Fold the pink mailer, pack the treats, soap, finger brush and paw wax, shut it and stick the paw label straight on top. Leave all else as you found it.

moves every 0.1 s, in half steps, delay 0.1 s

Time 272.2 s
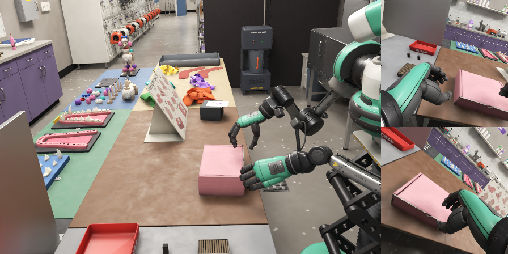C524 R539637520485599502402485514039t515519624i521574625m504574626r487574622l473578610e616641569 L537634464468564570593506537030t515476625i521431626m504431625r487431621l473428609e641624388

R511470601503502510500t500502500i500495500m500495500r500496500l500496500
R511488608503502512500t500502500r500498500l500496500
R510496613502504511500
R511500611502504511500t500499500l500499500
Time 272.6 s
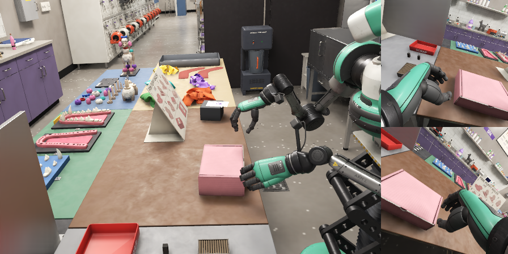C524 R541631540478597504404478514028t515524624i521568625m504568626r488569622l473571609e621641581 L537634464468564570593506537030t515476625i521431626m504431625r487431621l473428609e641624388

R511502611503504512500t500501500i500499500
R511502611503504512500t500507499i500496499m500498499
R511502611502504511500t500501500i500499500m500500499
R509502610502504511500t500501500i500501500
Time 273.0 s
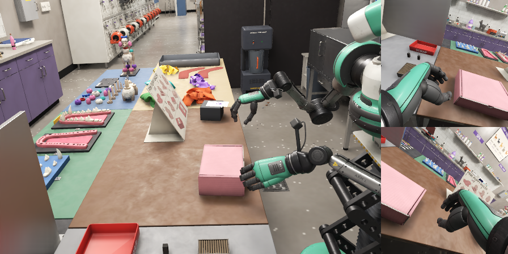C524 R542631560471596505406470516026t515526624i521566625m504567625r488568622l473570609e637640595 L537634464468564570593506537030t515476625i521431626m504431625r487431621l473428609e641624388

R509502610504504511500m500501500
R511502611504504511500e581476539
R511502611503504512500
R510502613503504512500
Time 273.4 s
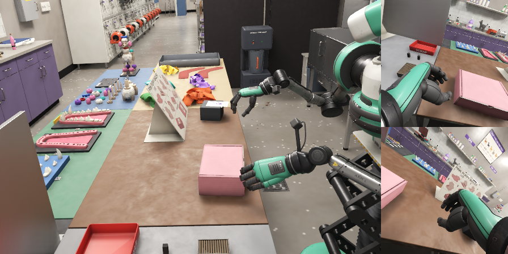C524 R545631585463593508409462517025t515527624i521567625m504567625r488568622l473570609e653636604 L537634464468564570593506537030t515476625i521431626m504431625r487431621l473428609e641624388

R510502613503504512500
R510502613502504511500
R509502610502504511500
R509502610503504512500
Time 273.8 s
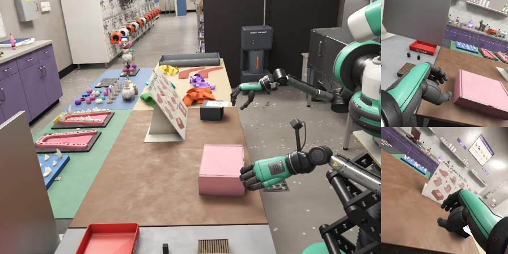C524 R546631608456589510413455518025t515527624i521567625m504567625r488568622l473570609e666633606 L537634464468564570593506537030t515476625i521431626m504431625r487431621l473428609e641624388

R511502611503504512500
R511502611503504512500
R511502611503504512500
R509502610503502512500
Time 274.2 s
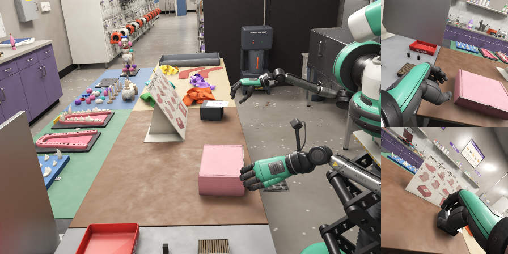C524 R548631630448585512417447519025t515527624i521567625m504567625r488568622l473570609e673630607 L537634464468564570593506537030t515476625i521431626m504431625r487431621l473428609e641624388

R509502610503502512500
R509502610503504512500
R511502611502504511500
R509500597503504510500
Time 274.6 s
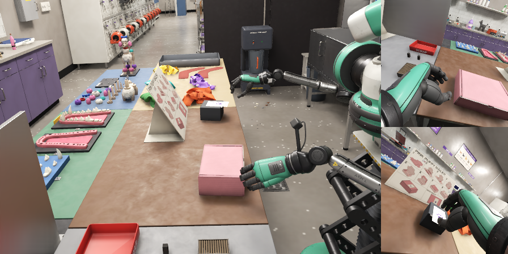C524 R550631649442580514422441519025t515527624i521567625m504567625r488568622l473570609e675624612 L537634464468564570593506537030t515476625i521431626m504431625r487431621l473428609e641624388

R505500556
hold
hold
hold
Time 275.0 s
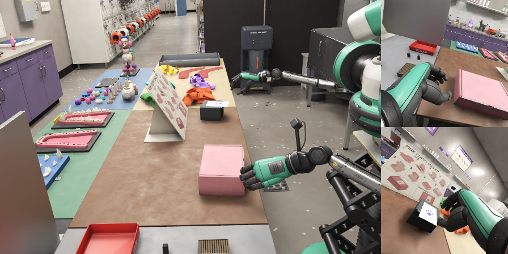C524 R551631662439578516425437519025t515527624i521567625m504567625r488568622l473570609e674620615 L537634465468564570593506537030t515476625i521431626m504431625r487431621l473428609e641624388

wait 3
R501500498
hold
hold
R500500500
hold
R500502500
R500518497502498511500
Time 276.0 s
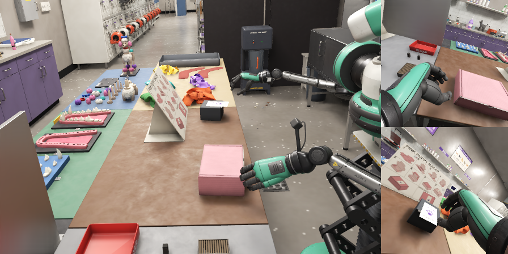C524 R551631662439578516425437519025t515527624i521567625m504567625r488568622l473570609e674620614 L537634464468564570593506537030t515476625i521431626m504431625r487431621l473428609e641624388

R499538494505498526500
R500556497507500533500
R497558498509502537500
R488560496509500537500
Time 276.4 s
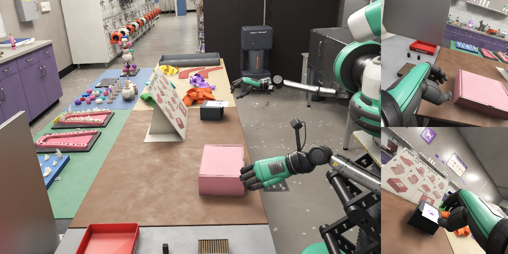C524 R551636661431570517432429517025t515527624i521567625m504567625r488568622l473570609e673630607 L537634464468564570593506537030t515476625i521431626m504431625r487431621l473428609e641624388

R478558493511498536500
R458544499508498526500
R444530508506500515500
R454512511
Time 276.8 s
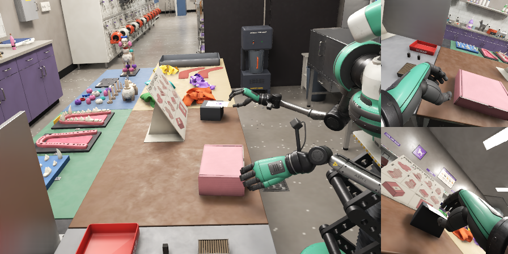C524 R546648661415549520452413512025t515527624i521567625m504567625r488568622l473570609e653646588 L537634464468564570593506537030t515476625i521431626m504431625r487431621l473428609e641624388

R480504507
hold
hold
hold
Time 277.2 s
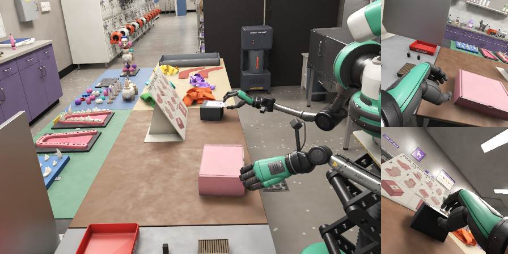C524 R540649663414547521455412511025t515527624i521567625m504567625r488568622l473570609e646646588 L537634464468564570593506537030t515476625i521431626m504431625r487431621l473428609e641624388

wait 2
R502500501
hold
R500500503
hold
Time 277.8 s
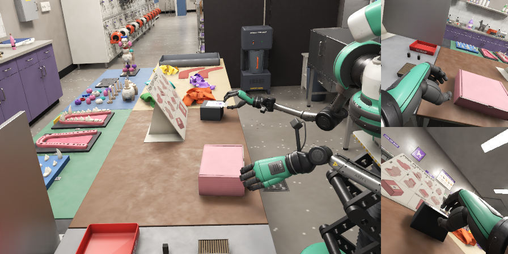C524 R541649663414547521454412511025t515527624i521567625m504567625r488568622l473570609e646646588 L537634464468564570593506537030t515476625i521431626m504431625r487431621l473428609e641624388

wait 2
Rt500504500i500496500m500497500r500496500l500496500
Rm500496500r500495500l500495500
Rt500504500i500495500r500495500l500495500
Rt500504500i500495500m500496500r500495500l500495500
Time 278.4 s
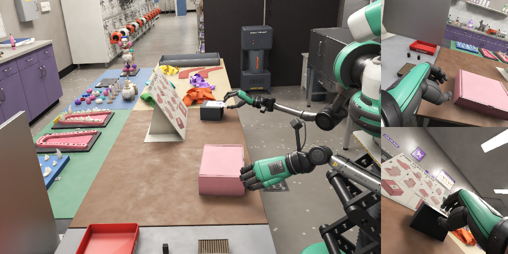C524 R540649663414547521454412511020t515529624i521565625m504565625r488565622l473568609e646645588 L537634464468564570593506537030t515476625i521431626m504431625r487431621l473428609e641624388

Ri500495500m500496500r500495500l500495500
Rt500504500i500495500m500496500r500495500l500495500
Rt500504500i500495500m500496500r500495500l500494500
Rt500504500i500495500m500496500r500495500l500495500
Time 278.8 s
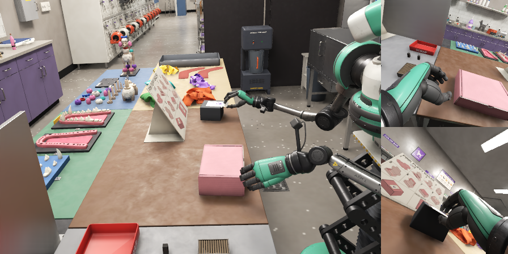C524 R540649663414547521454412511011t515533624i521559625m504560625r488559622l473561609e646645588 L537634464468564570593506537030t515476625i521431626m504431625r487431621l473428609e641624388

Rt500504500i500495500m500496500r500495500l500494500
Rt500504500i500495500m500496500r500495500l500495500
Rt500504500i500496500m500496500
Rt500501500i500499499m500496500
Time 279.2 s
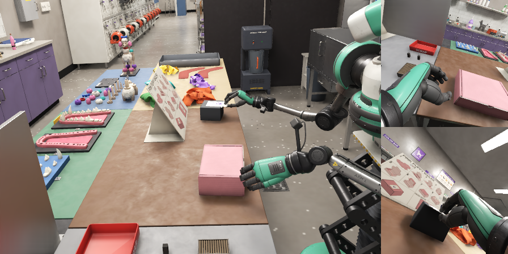C524 R540649663414547521454412511002t515537624i521554626m504556625r487553622l473555610e646645588 L537634464468564570593506537030t515476625i521431626m504431625r487431621l473428609e641624388

Rt500502499i500497499m500501500r500497500l500498500
Rt500509497i500494498m500500499r500496500l500497500
Rt501516494i499491497m500498498r500497499
Rt502518493i499490496m500496498r501496498
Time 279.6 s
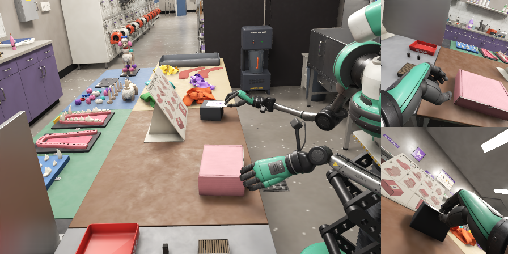C524 R540649663414547521454412511001t515538624i521553626m504554625r487551622l473552610e646645588 L537634464468564570593506537030t515476625i521431626m504431625r487431621l473428609e641624388

Rm500497499r501495498
R500502500t502516494r501495498
Ri499490496
hold
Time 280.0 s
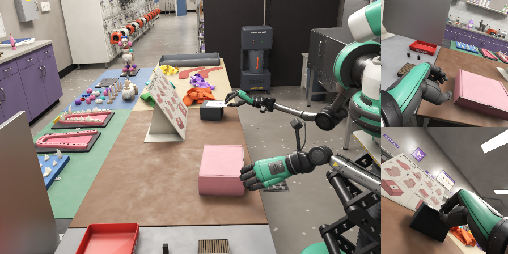C524 R540649663414547521455412511000t515540624i521552626m504553624r487551622l473550610e646645588 L537634464468564570593506537030t515476625i521431626m504431625r487431621l473428609e641624388

hold
R508458499e529494517 Lt500498500i500501500r500502500l500503500
R517414498e554488531 Lt501493499i500503500m500501500
R524384491e570480543 Lt500497500m500502500l500502500
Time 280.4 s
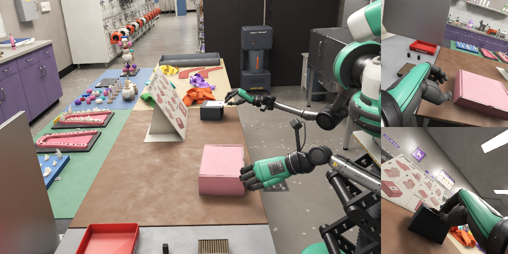C524 R541645663414547521454412511000t515541624i520552626m504553624r487548621l473550610e647645589 L536634464468564570593506538029t515475625i521431626m504431625r487431621l473429609e641624388

R526386479502498497500e572472547 Lt500495499l500501500
R511398456510492493500t502513495m500496498e570462553 Lt500501500m500502500
R494414432520488487500e564448561 Lt500501500
R478434413525484484500e555434567
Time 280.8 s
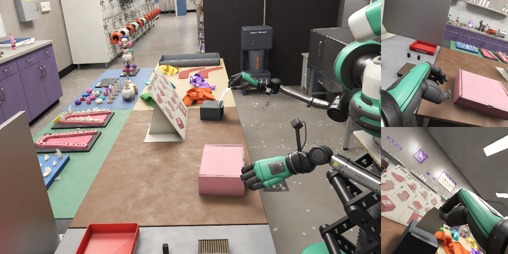C524 R544623657415549521451413505000t515542623i520552626m504553625r488546620l473550610e662640598 L537634464468564570593506537023t515471624i521434626m504433625r487433621l473431609e641624388

R473444404526482482500e544416574
R471452400529480482500e528406576
R469454396529480482500e504422561 L499500502500502500500
R467454395527480481500e477456537 L488496509496514502500
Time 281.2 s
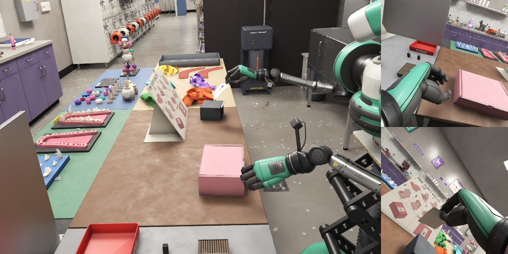C524 R538612638419555521441421482000t515542623i520552626m504553624r488546620l473550610e671624613 L537634464468564570593506537024t515472624i521434626m504433625r487433621l473431609e641624388

R469454396525484481500 L477494517492526504500
R473464394518490483500 L471492521490534507500
R479476391508496489500 L473492522490536507500
R488490390495506494500 L473490522490536507500
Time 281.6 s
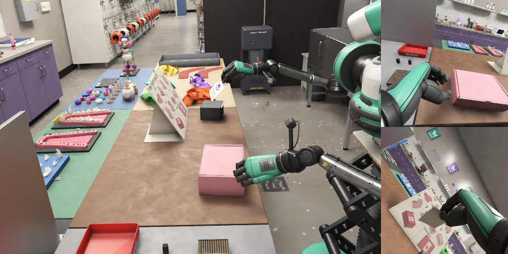C524 R532605616425562523434433465000t515542623i520552626m504553624r488546620l473550610e665619618 L533633468478567571597510520024t515472624i521434626m504433625r487433621l473431609e634619385

R495500388481514498500 L473490522490536507500
R499510389472520501500 L471490521490534507500
R499512389470522503500 L471490521491534506500
R501514390470524503500 L472490524491536506500
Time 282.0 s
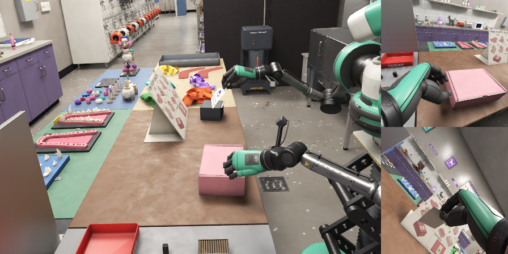C524 R532606594428566522431430482000t515542623i520552626m504553624r488546620l473550610e654633607 L528631472492572569599515495024t515472624i521434626m504433625r487433621l473431609e623614385

R502514388469524501500 L473490525490536507500
R501516390469524501500 L473490525490534507500
R501514390469524501500e469538376 L473492525490534507500
R501518390470522503500t502512496m500495498l500499500e475520413 L473492525491536508500
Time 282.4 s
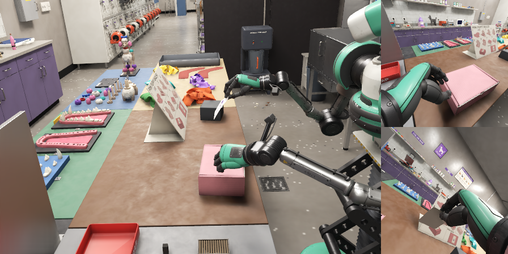C524 R532609574430569519431428505000t515542623i520552626m504553624r488546620l473550610e645648582 L523630476504576565595517474024t515472624i521434626m504433625r487433621l473431609e613616391

R499518389474520505500e477506455 L473490525491536508500
R496524389482514511500e479498491 L475492526490534507500
R494524392491506518500e485496496 L472490527488534509500
R490532394503496522500e493498502 L475492526490534507500
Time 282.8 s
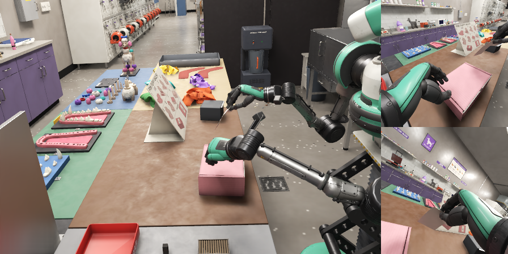C524 R531613551429569516436428527000t515542624i520552626m504553625r488546620l473549610e640650570 L518628481515581557584519450024t515472624i521434626m504433625r487433621l473431609e601617400

R487532395511490528500e496500502 L473490525490534507500
R486534399516486532500e491496508 L473490525490534507500
R485534404519484532500e489498502 L474492528490534507500
R485532408519484532500e482496494 L474492528490534507500
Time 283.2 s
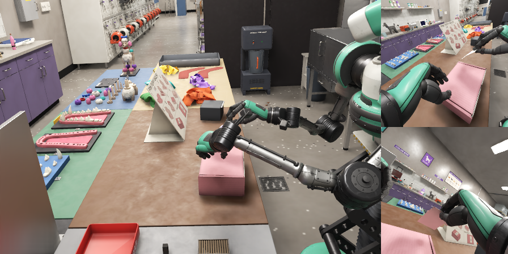C524 R528620528415551516452414518000t515542624i520552626m504553625r488546620l473549610e638650570 L513627486525586545567518428024t515472624i521434626m504433625r487433621l473431609e590614411

R485530414517486531500 L476492525490532507500
R491520443511490521500 L486492515494520505500
R495508476 L495498506496508502500
hold
